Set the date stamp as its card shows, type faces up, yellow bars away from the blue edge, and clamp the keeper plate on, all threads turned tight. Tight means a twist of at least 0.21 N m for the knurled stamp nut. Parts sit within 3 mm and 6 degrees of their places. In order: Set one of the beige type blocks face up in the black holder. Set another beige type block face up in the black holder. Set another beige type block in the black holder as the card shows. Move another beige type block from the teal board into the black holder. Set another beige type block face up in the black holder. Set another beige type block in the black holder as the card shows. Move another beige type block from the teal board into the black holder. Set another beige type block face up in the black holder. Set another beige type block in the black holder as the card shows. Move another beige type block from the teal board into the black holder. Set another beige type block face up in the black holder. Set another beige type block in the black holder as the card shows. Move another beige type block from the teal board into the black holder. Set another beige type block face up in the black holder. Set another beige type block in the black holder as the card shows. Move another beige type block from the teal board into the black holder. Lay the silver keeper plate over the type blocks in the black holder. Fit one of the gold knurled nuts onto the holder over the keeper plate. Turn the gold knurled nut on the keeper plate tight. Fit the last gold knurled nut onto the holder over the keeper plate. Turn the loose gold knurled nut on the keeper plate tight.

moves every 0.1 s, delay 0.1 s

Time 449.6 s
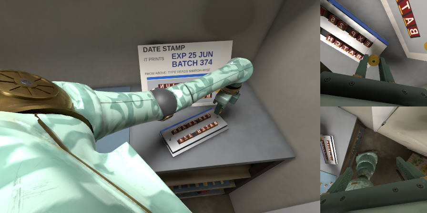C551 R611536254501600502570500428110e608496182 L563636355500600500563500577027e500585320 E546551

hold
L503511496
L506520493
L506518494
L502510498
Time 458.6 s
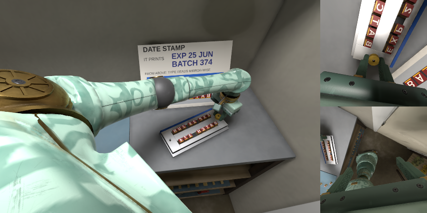C551 R611536254501600502570500428110e608496182 L565645353501600500455500589026e498580326 E546551

L499499500500467501500e502497500
L500499500500443501500
L500499500500439500500
L500500500501439500500
L499499500501438500500
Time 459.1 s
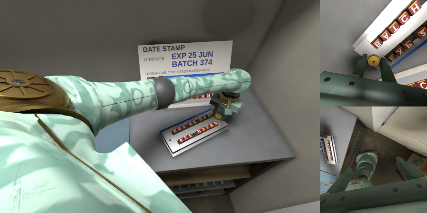C551 R611536254501600502570500428110e608496182 L565645353500600500409500542033e499580326 E546551

L499499499500438500500
L499499500500439500500
L500500500501439500500
L500500500501439500500
L500500500500439500500
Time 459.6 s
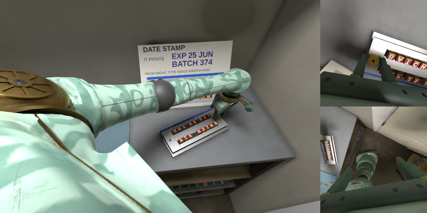C551 R611536254501600502570500428110e608496182 L565645353500600500423500437033e499581325 E546551

L499499499500439500500e501500499
L499499499500438500500
L500499500501438500500
L500500500500439500500
L500500499500439500500
